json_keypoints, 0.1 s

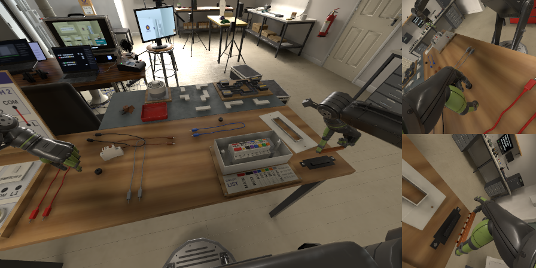R 370 -577 113, -26 -3 -96, 13 -99 -1, 96, tips 14 -10 124, 26 138 103, 4 107 126, -10 40 66, -21 39 60. L 456 429 76, 0 1 -100, 25 97 1, 28, tips 15 -17 124, 15 -77 125, 6 -44 74, -10 -40 66, -21 -39 60. Camera 101 -14 562, 68 -11 -73, -16 -99 0
{"right": {"points": [401.6, -573.7, 228.5, 362.9, -519.2, 113.1, 377.5, -634.3, 112.2], "thumb": [14.3, -9.9, 123.6], "index": [25.5, 138.2, 102.8], "middle": [3.7, 107.4, 125.9], "ring": [-9.7, 39.9, 65.9], "little": [-21.1, 38.7, 59.6]}, "left": {"points": [455.6, 427.6, 196.5, 461.9, 452.0, 76.7, 449.8, 405.1, 76.3], "thumb": [15.4, -16.9, 124.3], "index": [15.4, -76.9, 125.3], "middle": [6.0, -43.7, 74.4], "ring": [-9.7, -40.4, 66.4], "little": [-20.9, -38.8, 60.0]}}

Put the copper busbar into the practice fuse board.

{"right": {"points": [409.6, -526.5, 254.2, 370.4, -472.0, 139.1, 385.0, -587.1, 138.1], "thumb": [12.7, 10.0, 126.8], "index": [25.5, 138.2, 102.9], "middle": [4.5, 89.0, 127.3], "ring": [-9.8, 39.9, 65.9], "little": [-20.9, 38.6, 59.6]}, "left": {"points": [456.0, 427.6, 196.2, 462.2, 452.1, 76.4, 450.0, 405.0, 76.1], "thumb": [15.4, -16.8, 124.3], "index": [15.4, -77.1, 125.3], "middle": [6.0, -43.7, 74.5], "ring": [-9.7, -40.5, 66.4], "little": [-20.7, -38.8, 60.0]}}
